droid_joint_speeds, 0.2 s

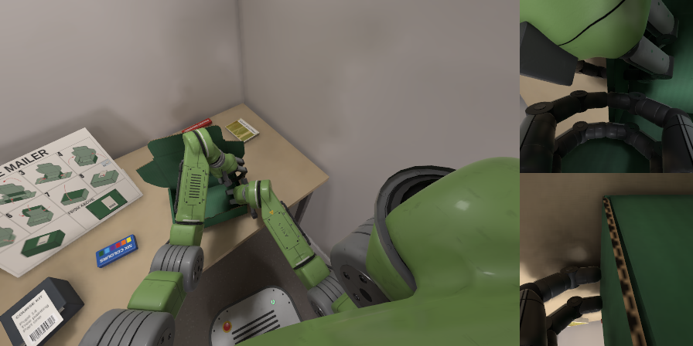R joints -9 -35 50 89 158 79 77, 512 -127 12, 59 11 -80, -3 99 12, 5, tips 18 -11 127, 18 10 128, -18 10 128, -18 -11 129. L joints -28 26 15 76 154 125 74, 544 -134 82, 9 -38 -92, 12 92 -37, 0, tips 19 6 129, 18 -4 130, -18 -5 130, -18 5 129. Torso joints 680. Base. Camera 99 -31 718, 54 -24 -81, -41 -91 0

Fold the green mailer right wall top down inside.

[0.00, -0.01, 0.00, 0.01, 0.00, -0.01, 0.01, 1.00, 0.000, -0.019, 0.005, 0.000, 0.029, 0.023, 0.000, 0.028, 0.021, 0.000, -0.042, 0.023, 0.03, -0.22, 0.56, 0.02, -1.15, 1.20, -1.09, 1.00, 0.000, 0.060, 0.021, 0.000, -0.088, 0.032, 0.000, -0.085, 0.036, 0.000, 0.086, 0.036, 0.002, 0.000, 0.000, 0.00]
